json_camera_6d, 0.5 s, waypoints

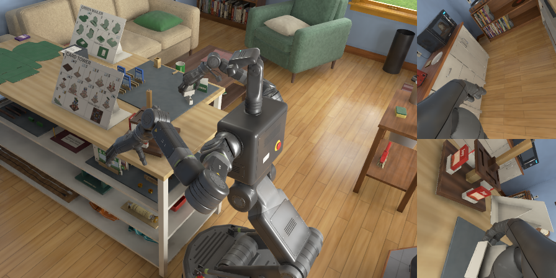R -109 -255 2036, -29 53 80, -83 27 -49, 62, tips 15 4 125, 24 81 125, 6 81 125, -10 43 56, -22 42 51. L -283 77 1342, -7 79 60, 100 9 -1, 96, tips 15 12 123, 21 -106 124, 4 -106 125, -13 -107 122, -28 -104 102. Base. Camera 1183, 7 -79 -60
{"right": {"position": [-0.109, -0.255, 2.036], "rotation": [0.477, 0.800, -0.363, -0.830, 0.275, -0.485], "gripper": 0.062, "thumb": [0.015, 0.004, 0.125], "index": [0.024, 0.081, 0.125], "middle": [0.006, 0.081, 0.125], "ring": [-0.010, 0.043, 0.056], "little": [-0.022, 0.042, 0.051]}, "left": {"position": [-0.283, 0.077, 1.342], "rotation": [0.064, -0.602, 0.796, 0.996, 0.092, -0.011], "gripper": 0.096, "thumb": [0.015, 0.012, 0.123], "index": [0.021, -0.106, 0.124], "middle": [0.004, -0.106, 0.125], "ring": [-0.013, -0.107, 0.122], "little": [-0.028, -0.104, 0.102]}, "base": [0.000, 0.000, 0.000]}

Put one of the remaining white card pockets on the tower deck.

{"right": {"position": [-0.185, -0.177, 1.876], "rotation": [0.643, 0.757, -0.112, -0.590, 0.398, -0.702], "gripper": 0.047, "thumb": [0.015, 0.017, 0.125], "index": [0.024, 0.074, 0.125], "middle": [0.006, 0.075, 0.124], "ring": [-0.011, 0.043, 0.055], "little": [-0.022, 0.041, 0.051]}, "left": {"position": [-0.283, 0.077, 1.342], "rotation": [0.064, -0.602, 0.796, 0.996, 0.092, -0.011], "gripper": 0.096, "thumb": [0.015, 0.012, 0.123], "index": [0.021, -0.106, 0.124], "middle": [0.004, -0.106, 0.125], "ring": [-0.013, -0.107, 0.122], "little": [-0.028, -0.104, 0.102]}, "base": [0.000, 0.000, 0.000]}
